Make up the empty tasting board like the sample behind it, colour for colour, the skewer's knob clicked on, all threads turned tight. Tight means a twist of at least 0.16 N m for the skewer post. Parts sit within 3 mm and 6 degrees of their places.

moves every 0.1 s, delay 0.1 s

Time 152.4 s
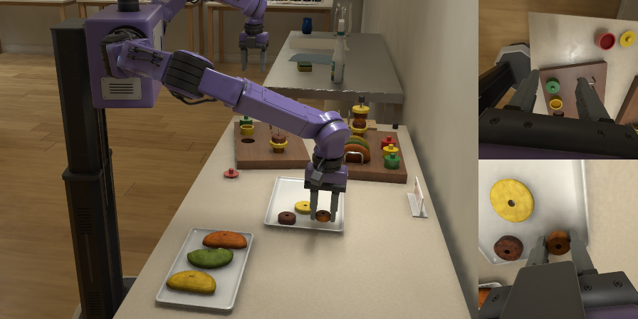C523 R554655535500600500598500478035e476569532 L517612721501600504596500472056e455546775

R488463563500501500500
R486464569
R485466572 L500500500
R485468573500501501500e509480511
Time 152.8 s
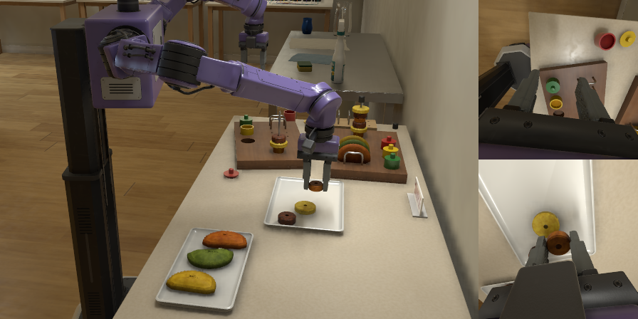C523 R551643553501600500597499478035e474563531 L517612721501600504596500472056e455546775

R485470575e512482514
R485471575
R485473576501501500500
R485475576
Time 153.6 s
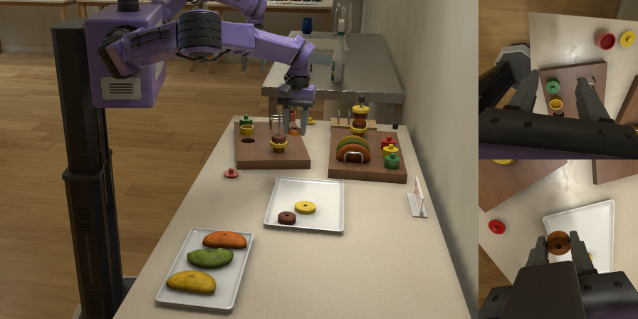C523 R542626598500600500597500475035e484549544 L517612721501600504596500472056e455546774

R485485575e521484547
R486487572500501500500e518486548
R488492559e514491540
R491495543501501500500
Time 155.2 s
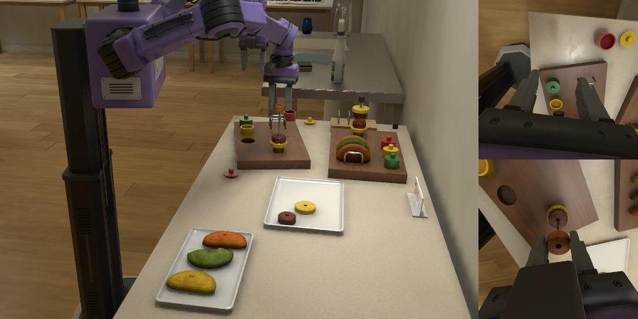C523 R535621637500600500596500473035e494543568 L517612721501600504596500472056e455546775

R500535500e508517503
R501541500e509521504
R500541500e509522504
R500537500
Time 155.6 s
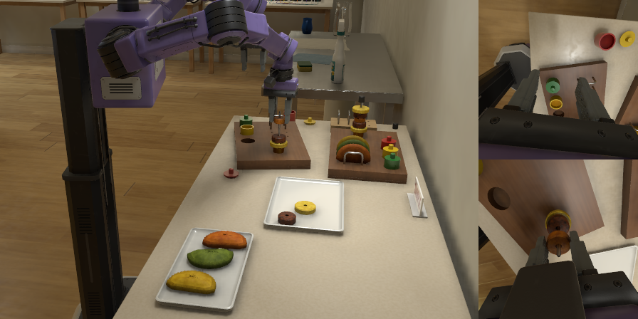C523 R535633637499600500596501473035e496547568 L517612721501600504596500472056e455546775

R499526500
R500516500
R500507500
hold
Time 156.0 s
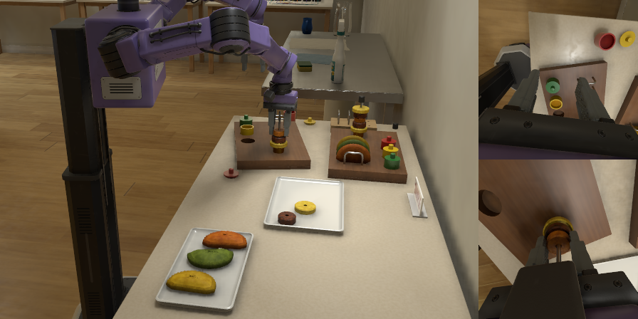C523 R535641637500600500596501473035e498552570 L517612721501600504596500472056e455546775

hold
hold
R500500500500500500513
hold
hold
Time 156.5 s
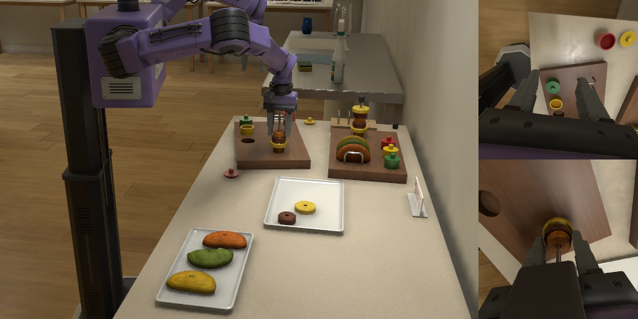C523 R535642637500600500596500473049e498553570 L517612721501600504596500472056e455546775

hold
R500496500
R499488500
R500474500
R500458499e492481494
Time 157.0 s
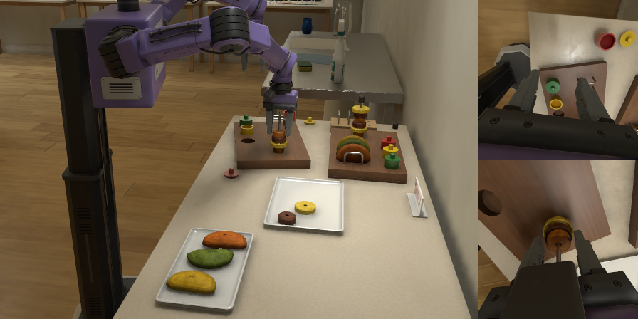C523 R535640637500600500596500473048e498552570 L517612721501600504596500472056e455546775

R500448500e490478493
R499446500
R499456485
R499473458
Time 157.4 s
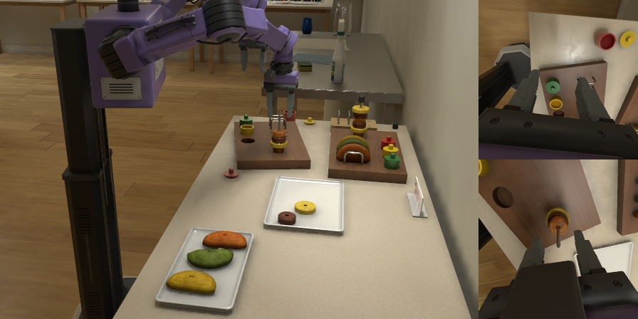C523 R535624637500600500596500473048e495545568 L517612721501600504596500472056e455546775

R499491434500500500512e476500448
R499504422e473510441
R499512420e471517442
R499517422e469518447
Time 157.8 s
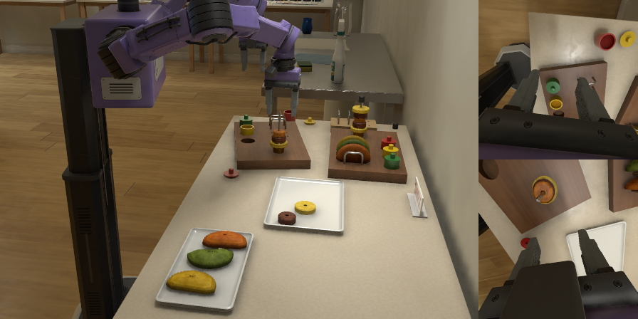C523 R535620618500600501596500473060e488543554 L517612721501600504596500472056e455546775

R498520424e467519452
R498522425e467522457
R498524425e466524461
R498526425e466525465
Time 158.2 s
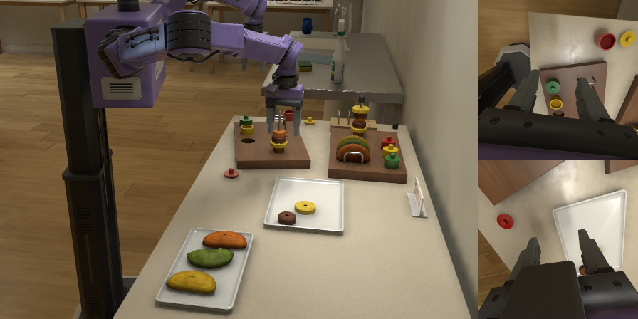C523 R534626593500600501596500473060e477549537 L517612721501600504596500472056e455546775

R499528426e467525470
R499529427e468524474
R499531428e472525479
R499532429
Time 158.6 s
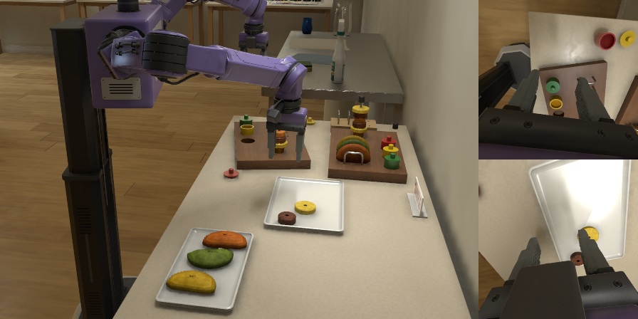C523 R534634572500600501596500473060e466557527 L517612721501600504596500472056e455546775

R498534431
R498534433
R498531442499500500500
R499524455
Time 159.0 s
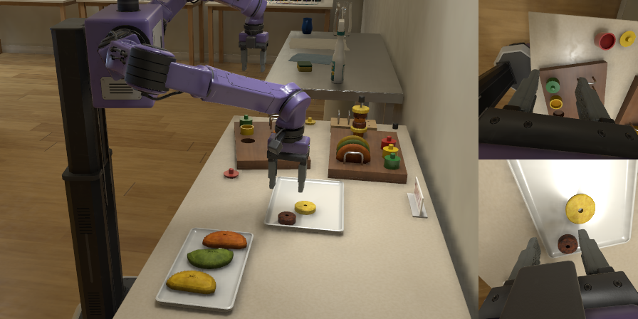C523 R533646547500600501596500473060e458564522 L517612721501600504596500472056e455546775

R500516471
R500508485
hold
hold
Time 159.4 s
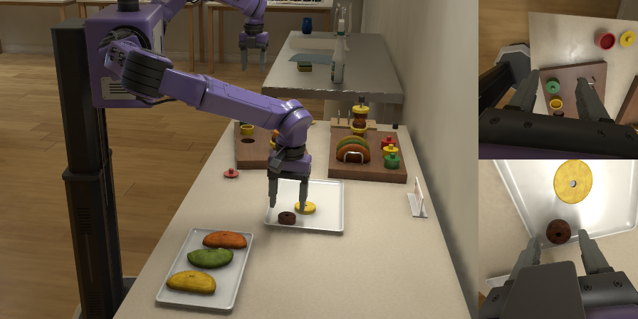C523 R533651537500600500596500473060e457566521 L517612721501600504596500472056e455546775

hold
hold
R500504500500500500497
R500509500500500500496
R500517500
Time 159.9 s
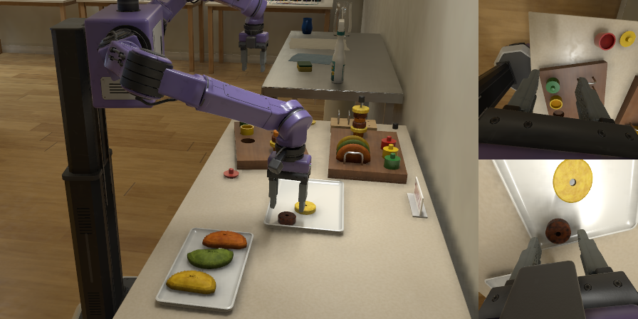C523 R533652537500600500596500473057e456566521 L517612721501600504596500472056e455546775

R500522500500500500497
R500523500
R500519500500500499497
hold
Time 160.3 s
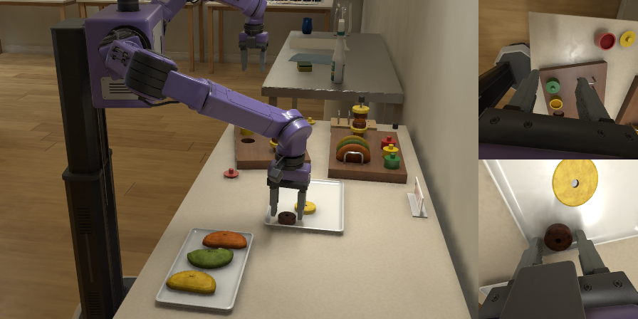C523 R533658537500600500596500473053e459567522 L517612721501600504596500472056e455546775

R500505500500500500497
hold
R500500500500500500497
R500500500
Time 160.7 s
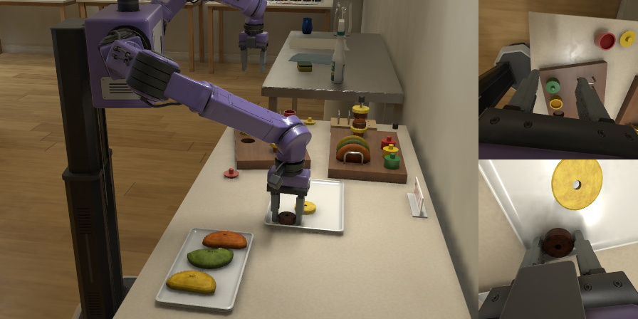C523 R533661537500600500596500473047e460568522 L517612721501600504596500472056e455546775

R500500500500500500497
hold
hold
R500495500
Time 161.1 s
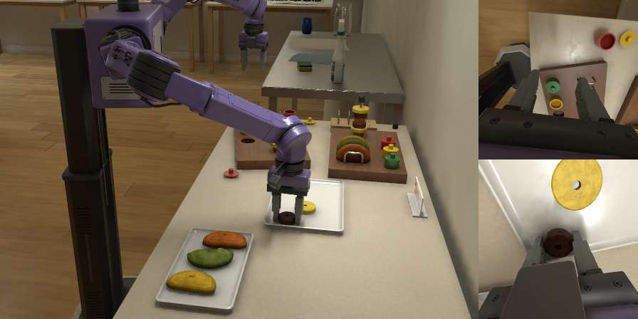C523 R533661537500600500596500473042e460568522 L517612721501600504596500472056e455546775

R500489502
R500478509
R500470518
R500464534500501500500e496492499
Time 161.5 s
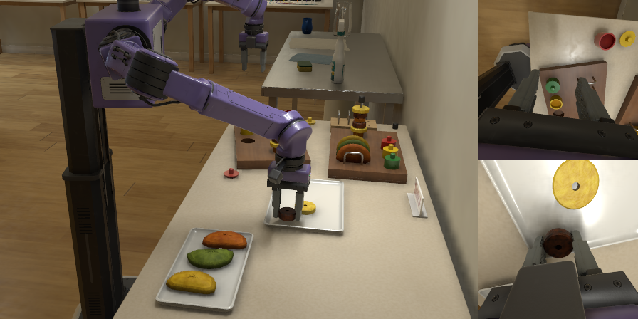C523 R533657538500600500596500473042e459567522 L517612721501600504596500472056e455546775

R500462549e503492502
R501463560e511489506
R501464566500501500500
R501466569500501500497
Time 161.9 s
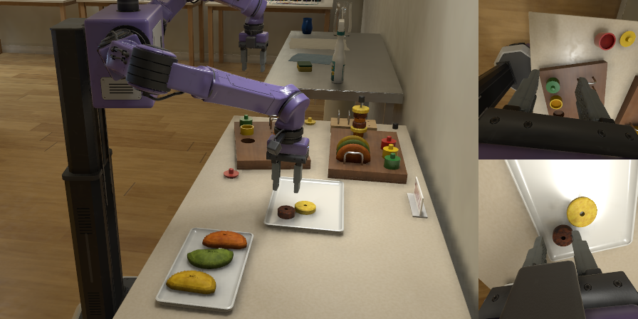C523 R533645554500600500596500472041e459564522 L517612721501600504596500472056e455546774

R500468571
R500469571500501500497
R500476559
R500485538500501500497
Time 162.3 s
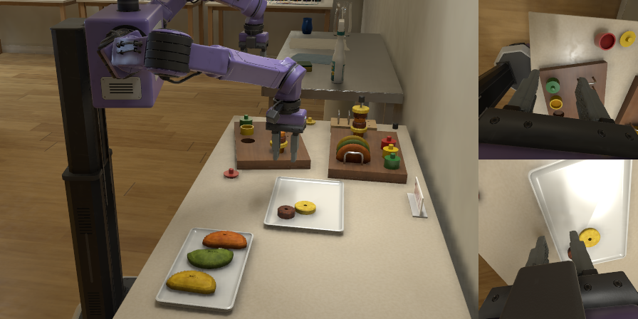C523 R534634577501600500596499471035e467557528 L517612721501600504596500472056e455546774

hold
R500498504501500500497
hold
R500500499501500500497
